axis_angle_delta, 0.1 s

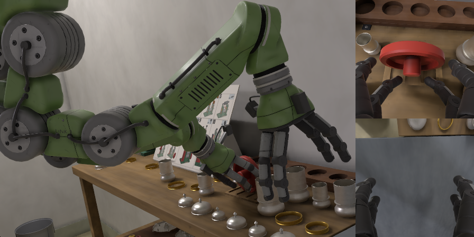R 380 -500 183, 15 -15 -98, 99 1 14, 126, tips 18 -74 147, 18 74 147, -18 74 147, -18 -74 147. L 541 -96 47, 66 4 -75, 5 -100 0, 121, tips 18 65 146, 18 -73 146, -18 -30 147, -18 26 147. Base. Camera -138 -1039 430, 48 86 -16, 85 -50 -17

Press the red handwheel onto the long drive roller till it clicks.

right position: 0.0 0.0 0.0; index: 0.0 0.0 0.0; middle: 0.0 0.0 0.0; ring: 0.0 0.0 0.0
left position: 0.0 0.0 0.3; rotation: -0.06 1.00 0.00 8.1; gripper: 12.6; thumb: 0.1 0.9 0.1; index: 0.0 -0.1 0.0; middle: 0.0 -3.2 0.0; ring: 0.0 3.2 0.0
base: 0.0 0.0 0.0
